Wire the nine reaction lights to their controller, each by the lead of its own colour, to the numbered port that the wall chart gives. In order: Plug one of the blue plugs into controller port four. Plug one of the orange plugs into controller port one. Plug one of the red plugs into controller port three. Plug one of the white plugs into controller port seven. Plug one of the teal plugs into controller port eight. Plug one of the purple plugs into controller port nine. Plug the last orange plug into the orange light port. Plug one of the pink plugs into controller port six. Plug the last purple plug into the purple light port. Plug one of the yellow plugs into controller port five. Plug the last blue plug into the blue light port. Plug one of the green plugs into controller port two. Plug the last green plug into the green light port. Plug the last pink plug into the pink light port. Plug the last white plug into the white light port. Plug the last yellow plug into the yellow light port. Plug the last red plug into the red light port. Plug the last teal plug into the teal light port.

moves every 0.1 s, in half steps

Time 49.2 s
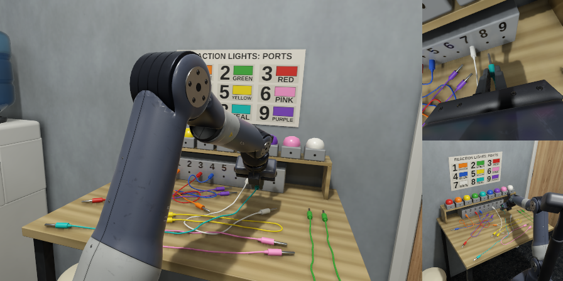C511 R538581456520574564596500471013e484503353

R513512538
R507504519
hold
R500498500
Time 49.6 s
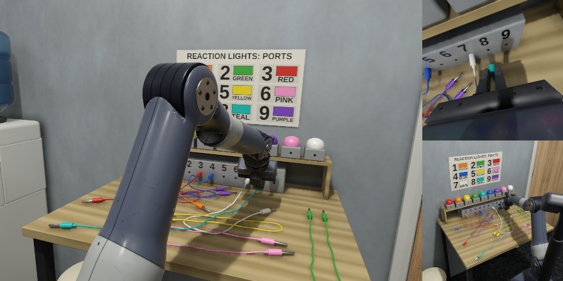C511 R540583462520574564596500471013e486506357

hold
hold
R502498501
R503498507
R505500511
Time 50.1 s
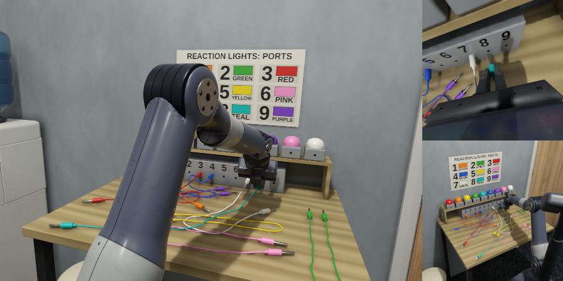C511 R540583463520574564596500471013e487506358

R506500516
R507498522
R508498527
R509498530
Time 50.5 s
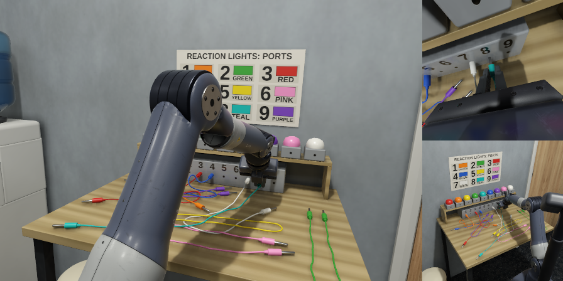C511 R542583467520574564596500471013e488509362

R509498530
R507498526
R508498524
R505498518
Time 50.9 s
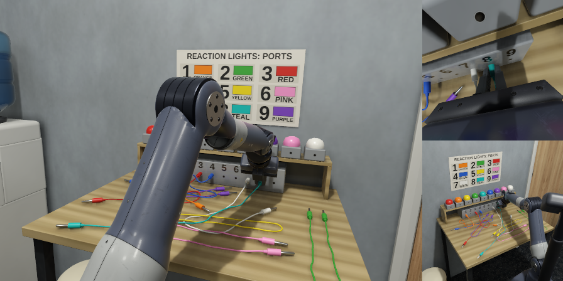C511 R543583471519575563596500471013e490511365

hold
R501498503
R499498497
R498498496
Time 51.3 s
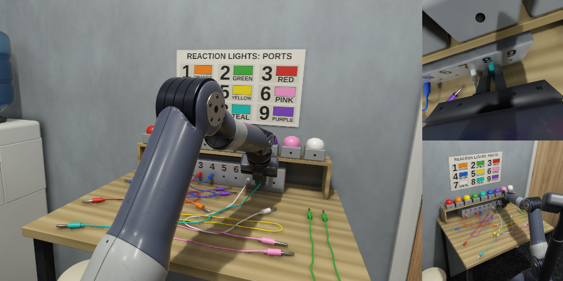C511 R543583471520574564596500471013e490511365

hold
hold
R498498496500500500513
hold
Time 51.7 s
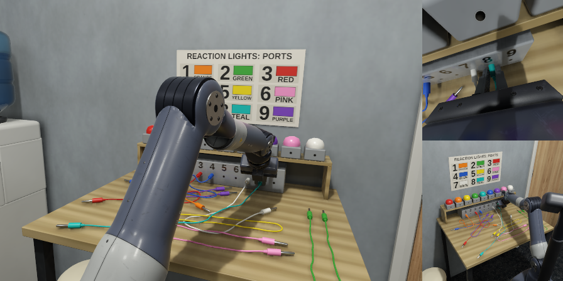C511 R543583471520574564596500470020e490511364

hold
hold
R499492494
R496482485
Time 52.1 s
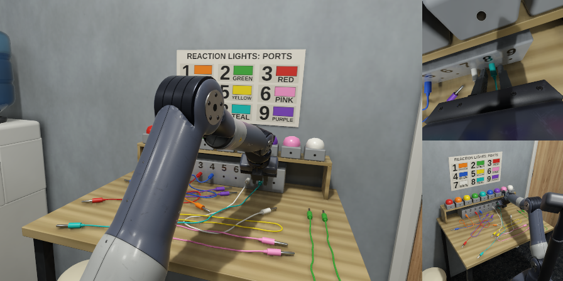C511 R543582470520574564596500471026e489510364

R486470474500504500500
R471462464500508500500
R462466467499520502500
R459482478499538502500
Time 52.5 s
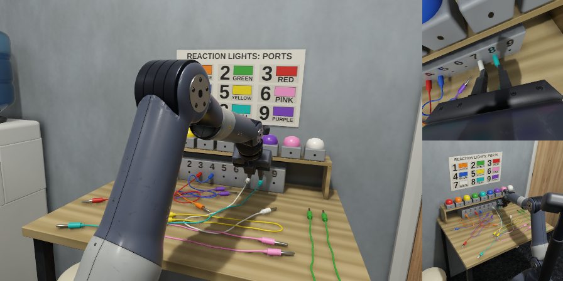C511 R536575464527574561591500460026e483505357

R458496491497548501500
R453500495498552499500
R451504494500554500500
R450504493500558500500
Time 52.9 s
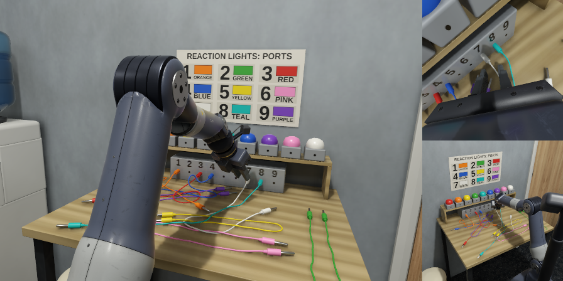C511 R526576463548575546570500428026e475504358

R450506493500558500500
R447516493500554500500
R446526495500548500500
R459526497500534500500
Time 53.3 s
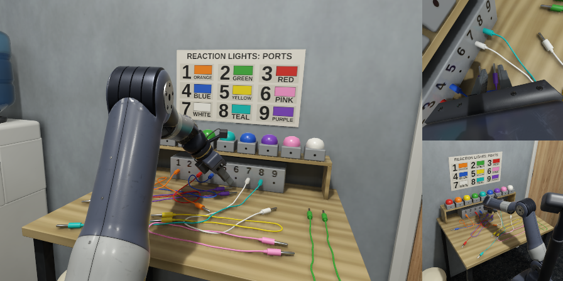C511 R515579462561575527541499409026e469507366

R475520498500522500500
R489512498500512500500
hold
hold
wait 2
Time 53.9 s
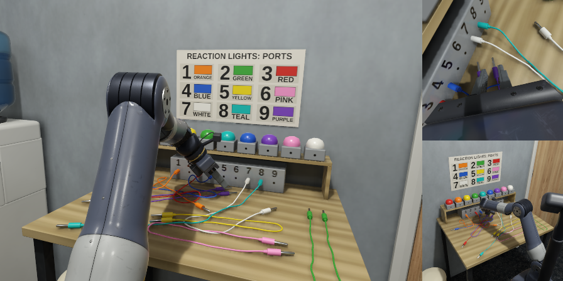C511 R512582462564574520531499405026e467510370

R502508497502502501500
R503518495
R502524497500504500500
R502524497
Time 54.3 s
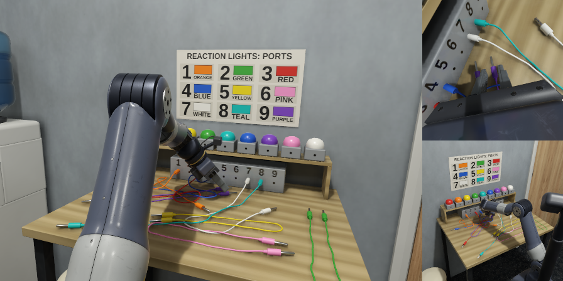C511 R512586462564575519529500404026e467510371

R501522498
R501516498500500500474
hold
hold
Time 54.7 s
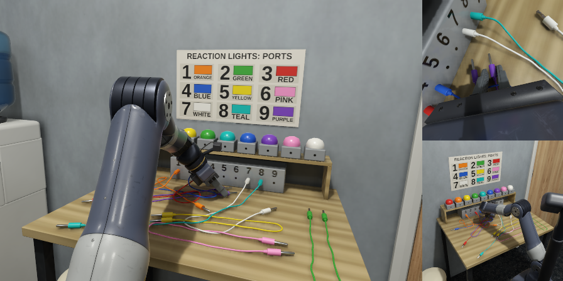C511 R512590461564575519529499404022e467511372

R501498498
hold
hold
R501496498
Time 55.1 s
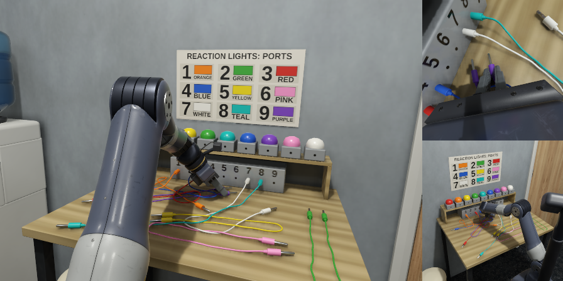C511 R512590462564575519529500404013e467511372

R501484498
R502470497
R511456491500492500500
R523448487500480500500
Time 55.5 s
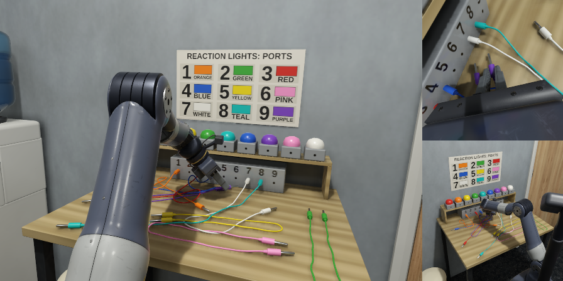C511 R514583461563575522533499406013e468510370

R539454481502464501500
R553466475502450501500
R560478475500442500500
R562488479500442500500
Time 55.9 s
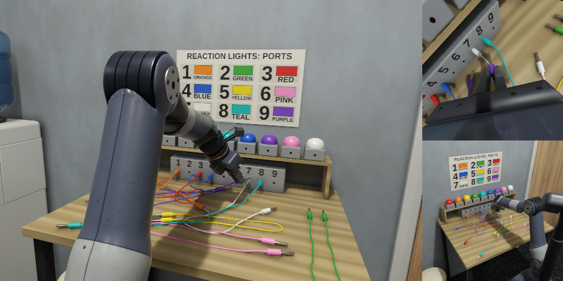C511 R525577456550575543565500424013e472502356

R560496485500446500500
R557498487500450500500
R552500491501454498500
R552500491501454498500
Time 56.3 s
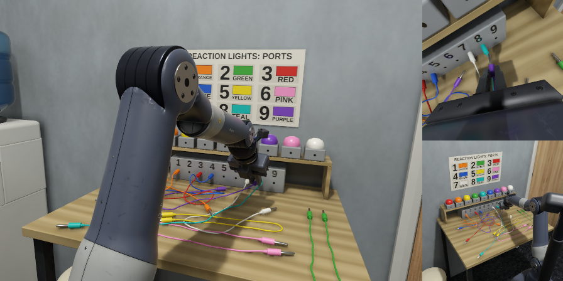C511 R538577454532575558588500452013e479501350

R552504494501454498500
R552516506503468499500
R551526517503484499500
R537528524500494500500
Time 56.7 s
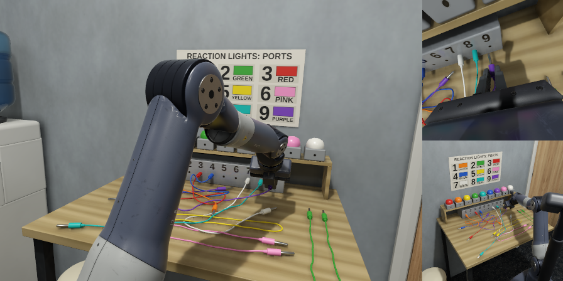C511 R549581455520574564595500470013e488505354

R519520522
R506508513
R501500503
hold
hold
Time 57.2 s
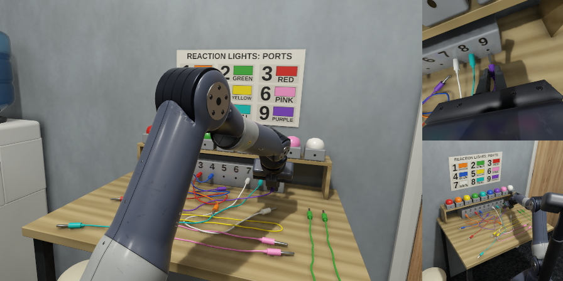C511 R551583458519574564596500470013e491508357

R502500504
R503500509
R504498515498500499500
R503498517
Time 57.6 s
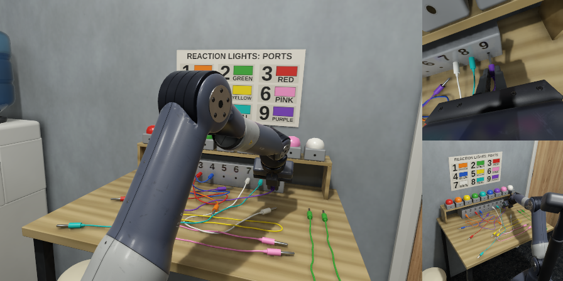C511 R551583461520575563596500470013e492509359

R507498522
R508498527
R509498530
R509500530
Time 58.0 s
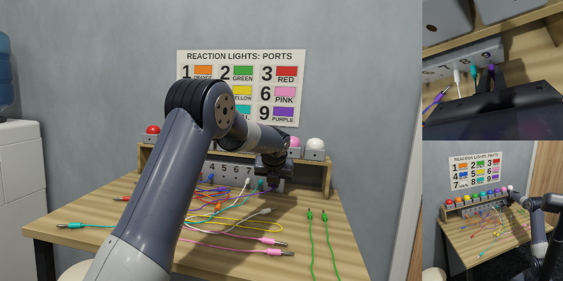C511 R553583465520575563596500470013e494512363

R508500527
R507500522
R504500515
hold
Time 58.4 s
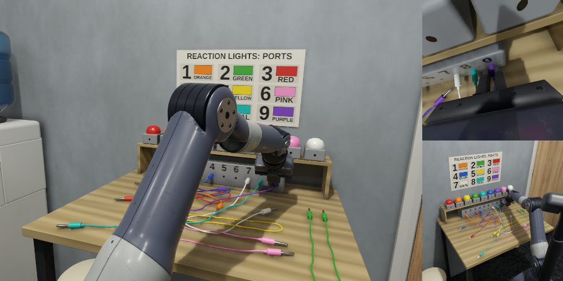C511 R554583468519576562596500470013e495513365

R501498506
R499498497
hold
R499498497
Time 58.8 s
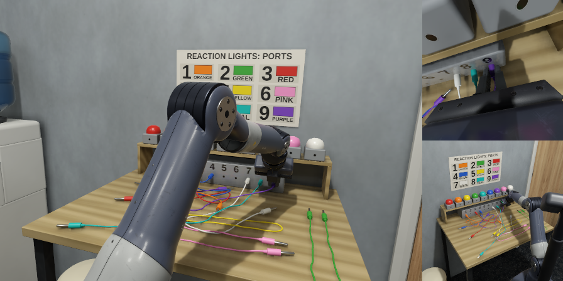C511 R554583468520575563596500470013e495513365

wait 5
R498498496
hold
hold
R498498496500500500513
hold
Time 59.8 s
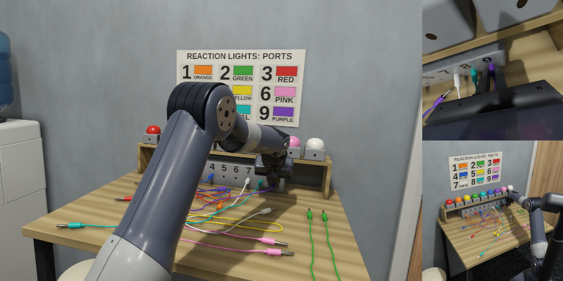C511 R553583468520575563595500470019e494513364

hold
hold
R498490492
R495478482
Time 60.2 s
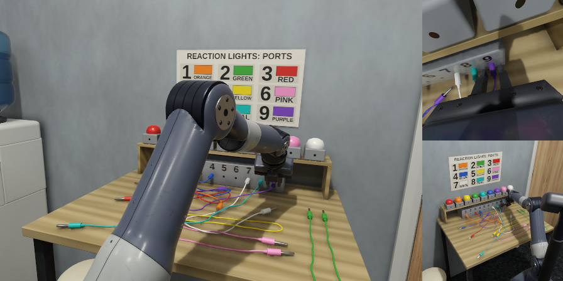C511 R553583467520575563595500470026e494512364

R487468469500494500500
R472466460498484499500
R466470461497468498511
R466484472494450498500
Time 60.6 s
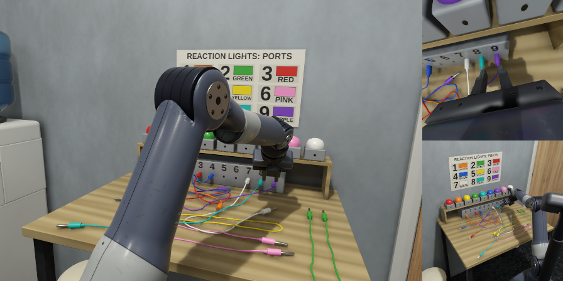C511 R547576459510576564599498487032e491507357

R469496482492438497500
R469500484491434496500
R469502482491434496500
R466504479492436497500
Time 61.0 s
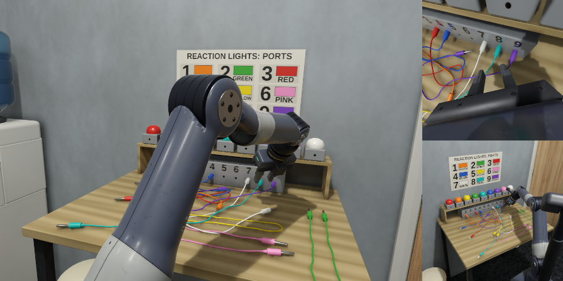C511 R541576455482580557594496535037e496510358

R464506478492436497500
R464504478491434496500
R467506478491436496500
R465506477492436497500
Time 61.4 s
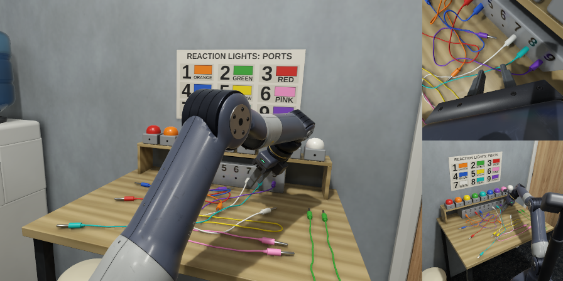C511 R533577451461584537566498575037e501516364

R466506475493438496500
R465506477494436494500
R467504478497438493500
R467504478500436493500
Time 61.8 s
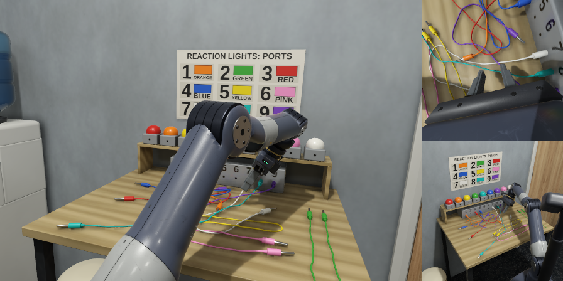C511 R526579446452587513523498597037e502521370

R465506477501436491500
R464506478502438489500
R466506479504438491500
R466506479503436492500
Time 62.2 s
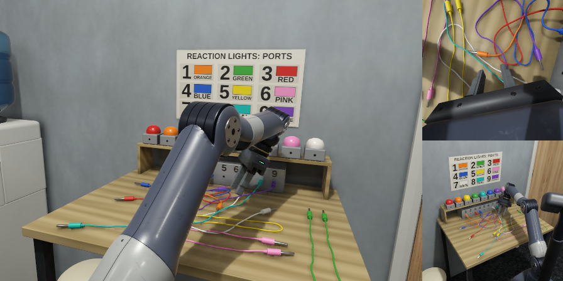C511 R518580442457590493476496597037e498522374

R466506479503436492500
R466506479502436489500
R467506481502438489500
R469506482503440492500
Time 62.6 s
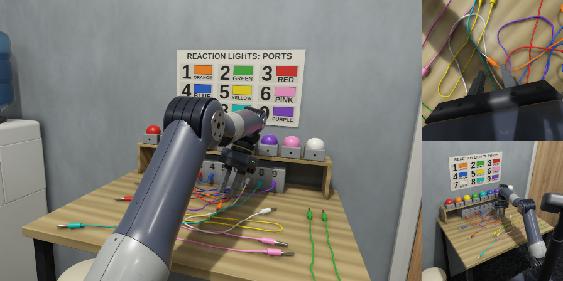C511 R511582438471593476433498574037e491519375

R474504485503450492500
R482502488502464494500
R490500493501478498500
hold
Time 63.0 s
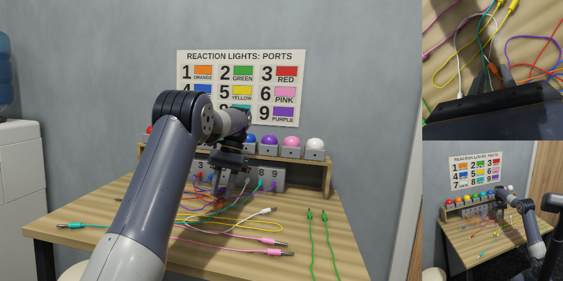C511 R507583436481594472417500556037e486517375

hold
R501500498
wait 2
R502510497500500500490
R504520498
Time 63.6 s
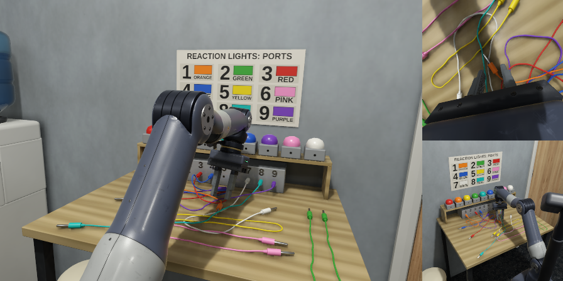C511 R508584436480594472417500556036e486517375

R503524499
R501520498
R499518497
R499514497
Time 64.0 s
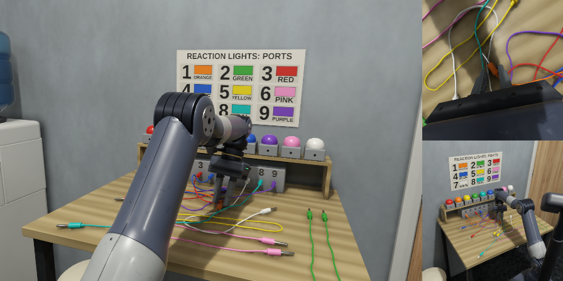C511 R508589436480594471417500556027e486518376

R500508500
hold
hold
hold
R501496498
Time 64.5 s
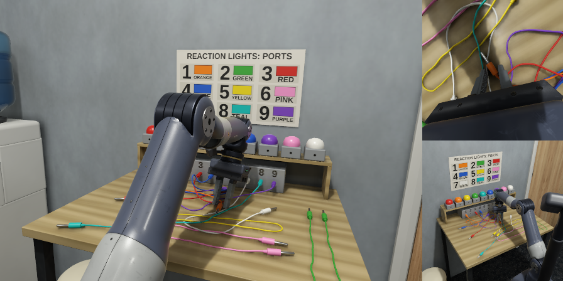C511 R508590436480594471417500556027e487518376

R501496498501500498473
R501496498
R501498498500500500500
hold
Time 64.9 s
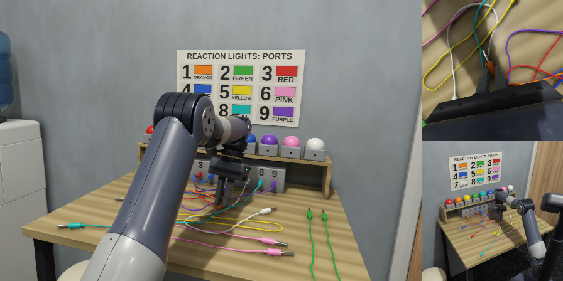C511 R508589436481594472417500556013e486518376

hold
hold
R498496499
R498482499
R494466498500504500500
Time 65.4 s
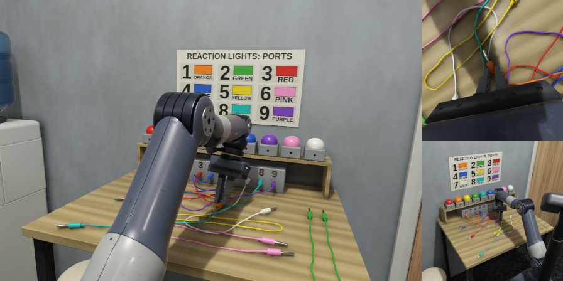C511 R508588436481594471417500556012e486518376

R478458497500520500500
R461458498500534500500
R460466499500534500500
R468476498500526500500
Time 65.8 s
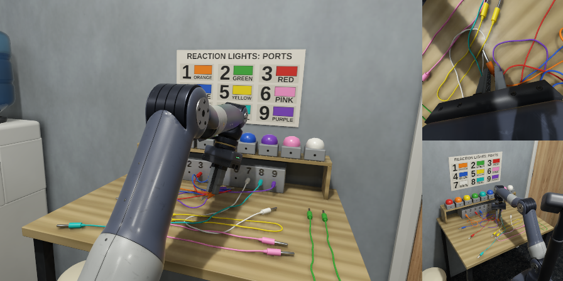C511 R501579436476594476432501573000e484514372

R482486498499514502500
hold
hold
hold
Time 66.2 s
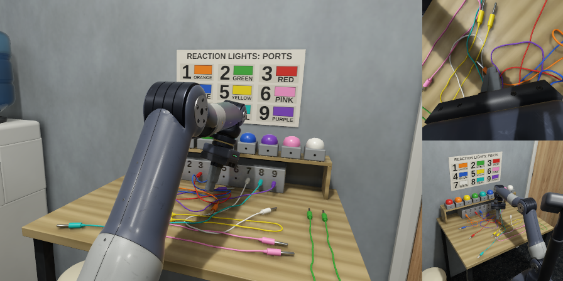C511 R499578436474594477434500576000e483513371

hold
R505504496500494500524
R510508492500486500500
R514512490500480500500
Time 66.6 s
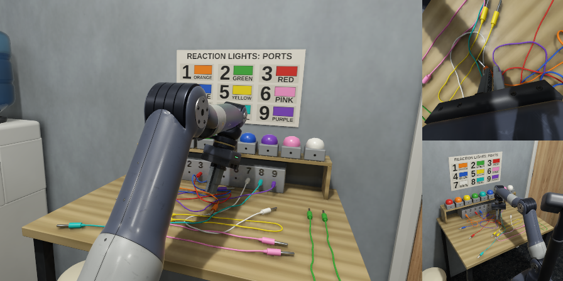C511 R501580435476594475429500571012e483513371

R517514489502476501500
R517516489503474499500
R514516490501476498500
R509518494501484498500
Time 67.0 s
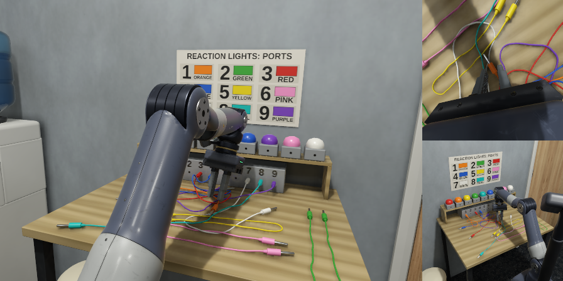C511 R504583434481594472418500557024e484514372

R505522496500494500500
R502522497
R501522498
R501518498
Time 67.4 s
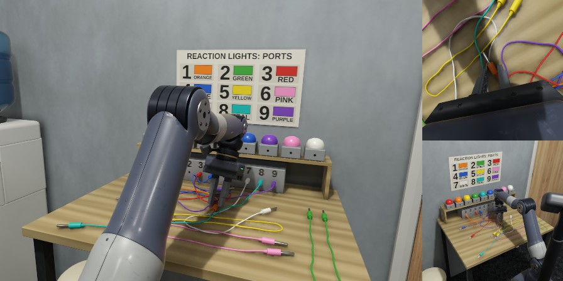C511 R504588433481594472417500556024e484515373

R501516498
R500510500
hold
hold
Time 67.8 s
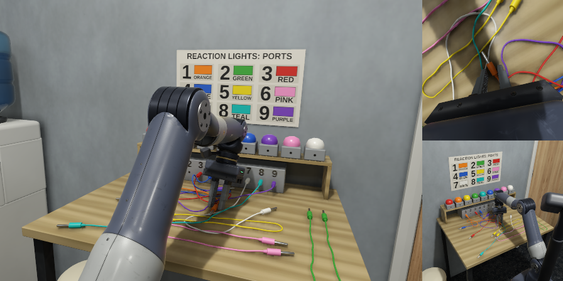C511 R504590434481594471417500556024e484515373

R499500497500500500476
hold
hold
hold
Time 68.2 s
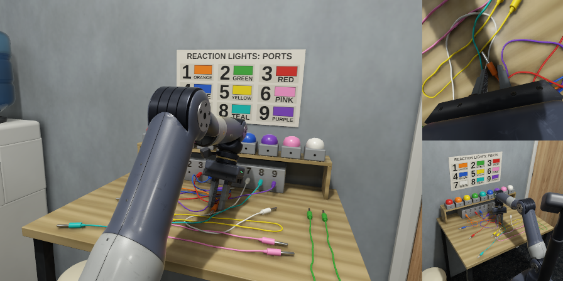C511 R504590434481594471417500556023e484515373

hold
hold
hold
hold
R500498500
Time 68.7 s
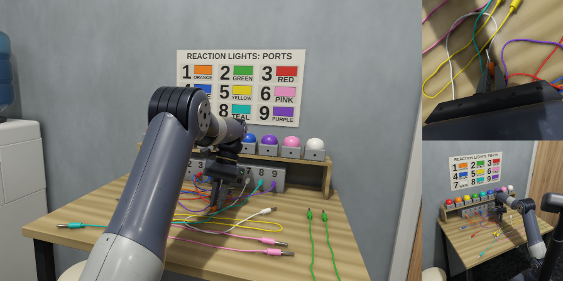C511 R504590433481594471417500556013e484515373

R500488500
R498478499
R491468499500508500500
R483462501500516500500
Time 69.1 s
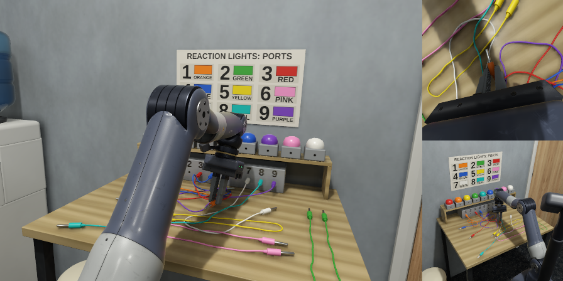C511 R503585434480594472420500559013e484515373

R472462503500526500500
R465466506500532500500
R471476504500528500500
R482484502502518501500
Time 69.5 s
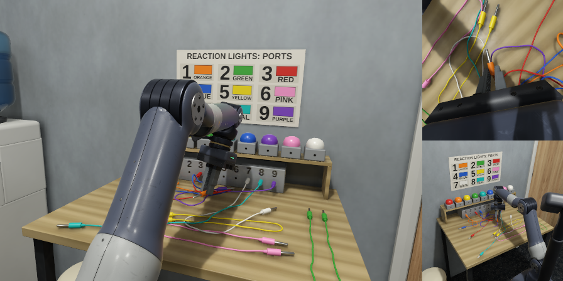C511 R497579435475594477433501574012e482512370

R491492499
hold
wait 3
R500498500
hold
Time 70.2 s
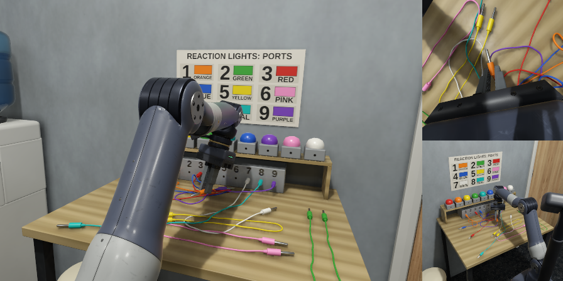C511 R496579435474594478434500575012e481511369

R500500500
hold
hold
hold
hold
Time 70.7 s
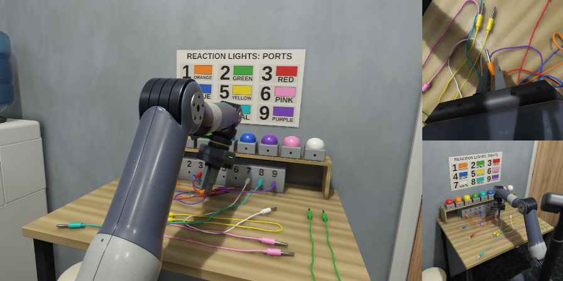C511 R496579436474594478434500575012e481512369

R492494502500510500500
R482490505500520500500
R469486511500536500500
R457482514500550500500
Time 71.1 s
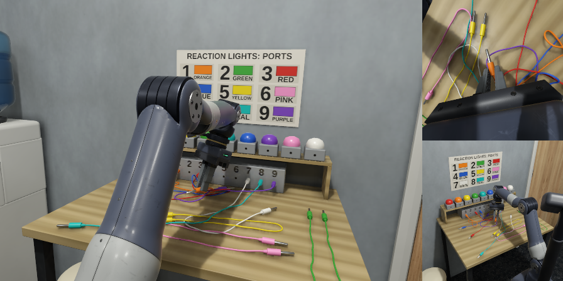C511 R492577437471594482447500585012e480510368

R451478516500556500500
R449476519500560500500
R451476520499560502500
R451478520499560502500
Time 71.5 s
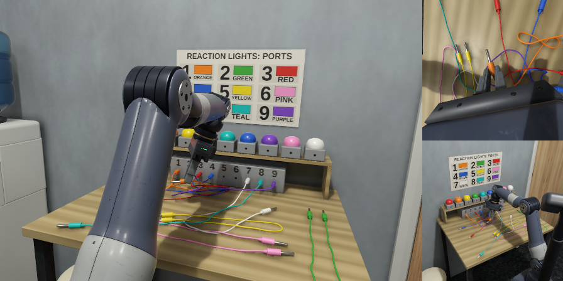C511 R482573442466594496489501599012e476507363

R452478518502560501500
R453476519502560501500
R455476521500560500500
R457478522500560500500
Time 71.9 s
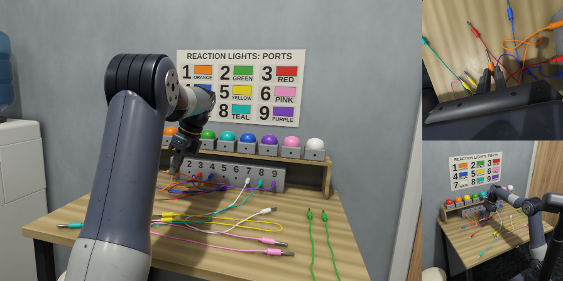C511 R471568446468594511534500594012e471503357

R462480525500560500500
R466480530499562502500
R470480535500558500500
R472480539502554501500
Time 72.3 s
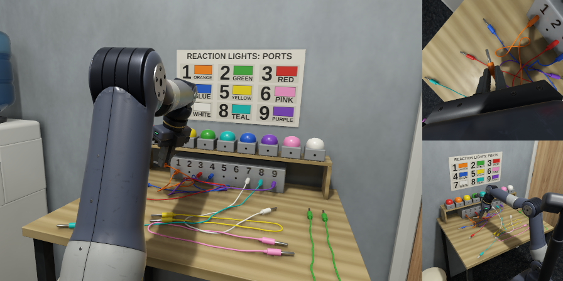C511 R463564453476594524571500570012e467501355

R476480544502556501500
R482482548502556501500
R484482549502554501500
R486482550502554501500
